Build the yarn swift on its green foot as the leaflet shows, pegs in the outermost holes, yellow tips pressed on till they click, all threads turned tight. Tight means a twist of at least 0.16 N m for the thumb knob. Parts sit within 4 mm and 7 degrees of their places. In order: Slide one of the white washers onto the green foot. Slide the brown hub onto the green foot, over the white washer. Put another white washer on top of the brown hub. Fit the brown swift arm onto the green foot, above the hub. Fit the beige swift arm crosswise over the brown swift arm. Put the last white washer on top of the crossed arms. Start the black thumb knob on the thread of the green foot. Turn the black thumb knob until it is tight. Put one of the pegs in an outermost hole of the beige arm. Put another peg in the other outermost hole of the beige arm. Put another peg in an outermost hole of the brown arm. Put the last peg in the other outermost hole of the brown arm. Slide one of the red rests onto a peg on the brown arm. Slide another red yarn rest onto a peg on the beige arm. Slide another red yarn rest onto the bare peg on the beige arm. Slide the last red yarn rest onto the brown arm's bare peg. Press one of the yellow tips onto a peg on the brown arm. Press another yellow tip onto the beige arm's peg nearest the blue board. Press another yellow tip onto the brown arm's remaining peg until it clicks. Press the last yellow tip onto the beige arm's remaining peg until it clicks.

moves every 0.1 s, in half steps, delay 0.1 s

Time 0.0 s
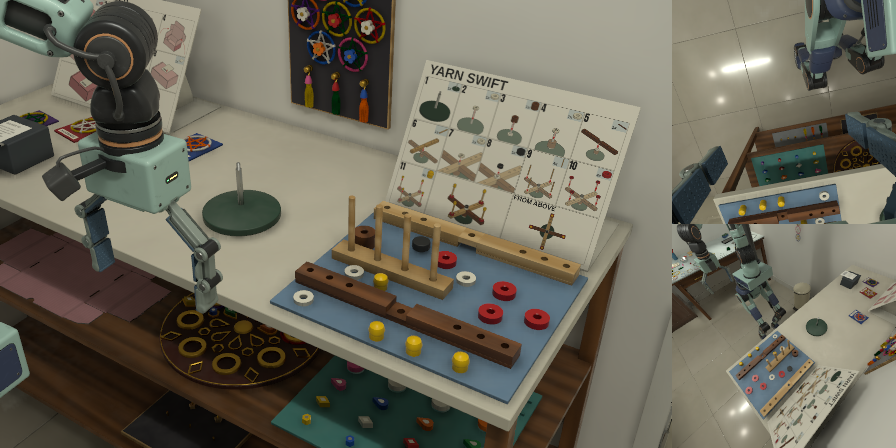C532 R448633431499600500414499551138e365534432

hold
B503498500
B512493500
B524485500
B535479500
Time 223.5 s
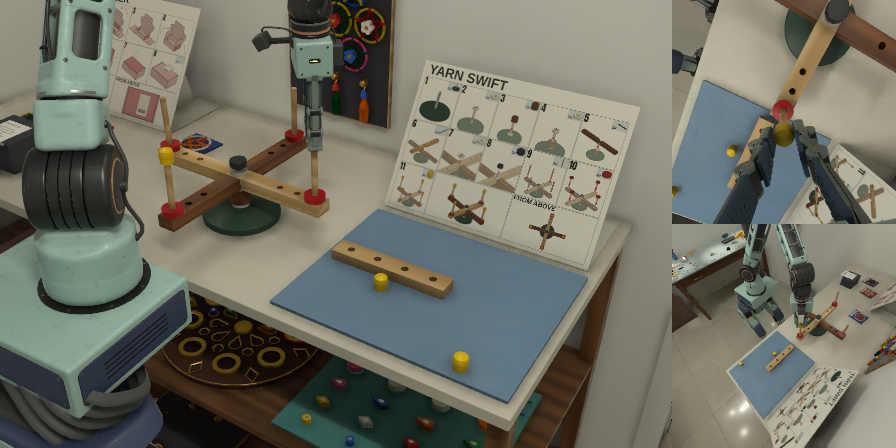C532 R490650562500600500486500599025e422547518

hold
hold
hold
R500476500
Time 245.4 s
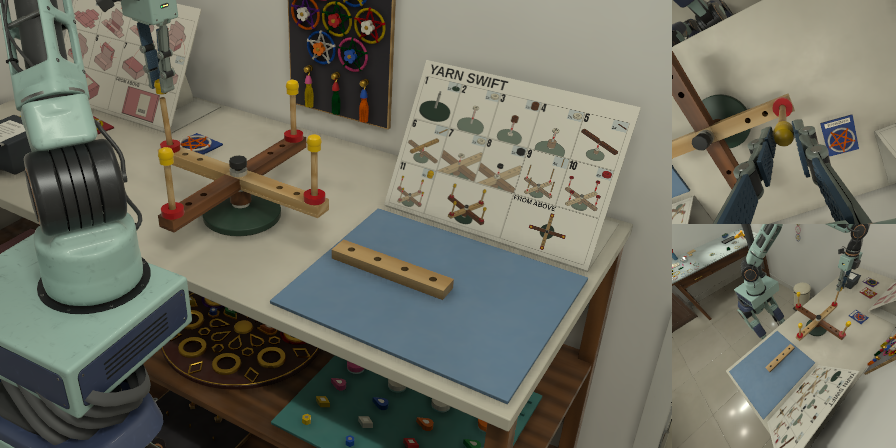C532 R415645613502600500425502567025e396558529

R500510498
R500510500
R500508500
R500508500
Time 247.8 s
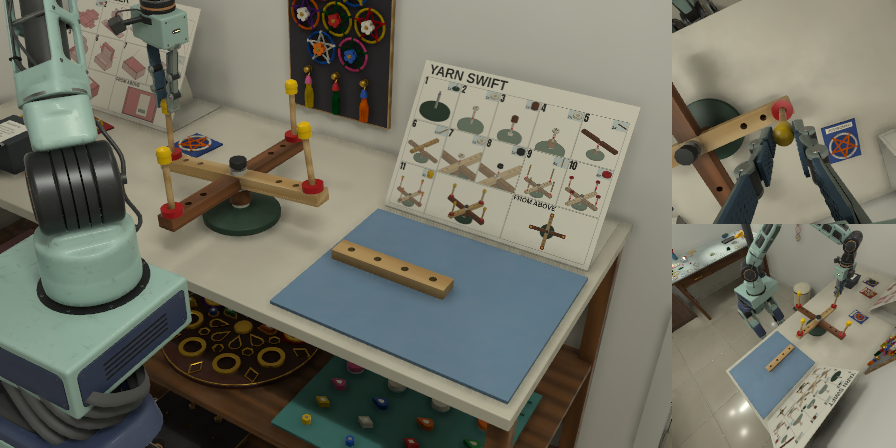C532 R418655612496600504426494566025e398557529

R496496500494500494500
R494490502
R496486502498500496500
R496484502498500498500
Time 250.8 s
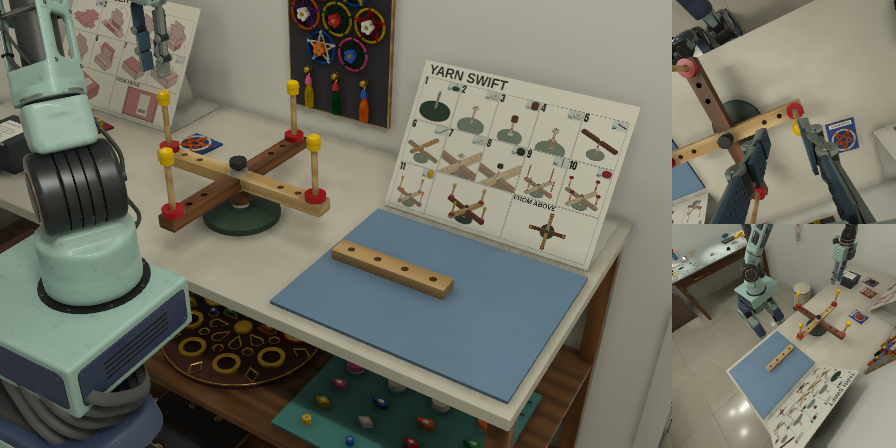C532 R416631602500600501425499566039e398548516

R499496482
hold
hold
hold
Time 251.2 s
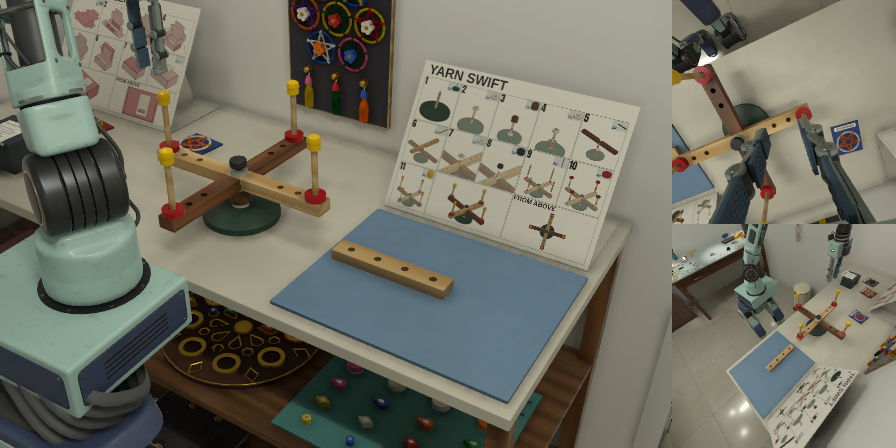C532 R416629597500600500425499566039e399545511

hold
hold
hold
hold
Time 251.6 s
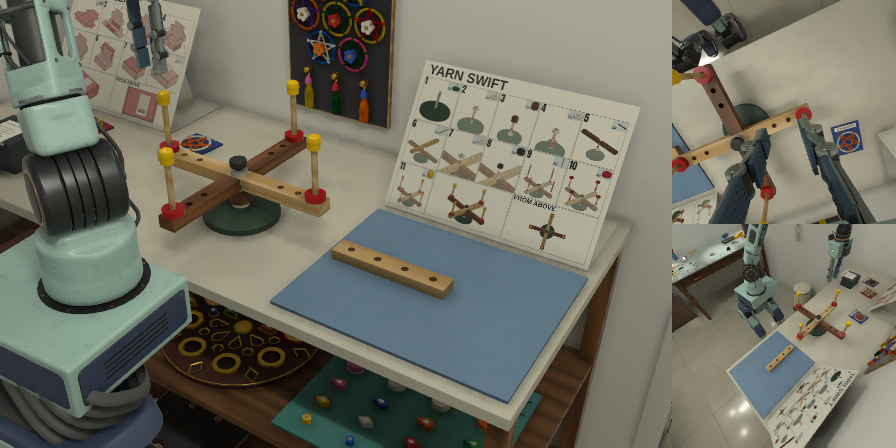C532 R416629597500600500425500566039e399545512

hold
hold
hold
hold
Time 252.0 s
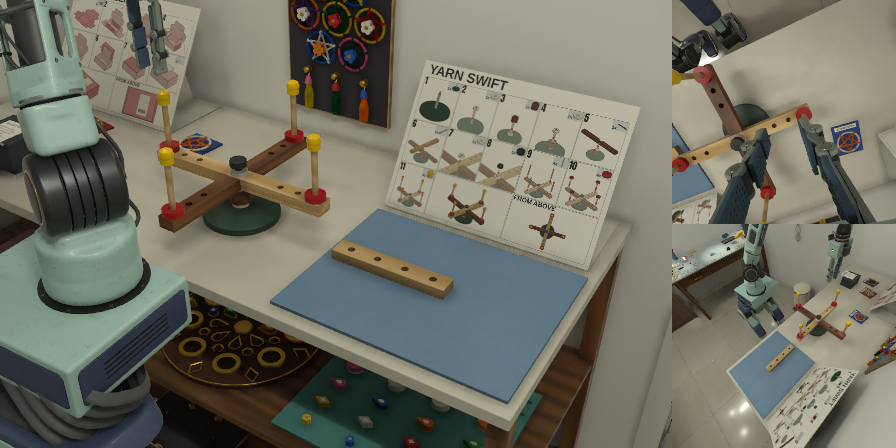C532 R416629597500600500425500566039e399545512

done
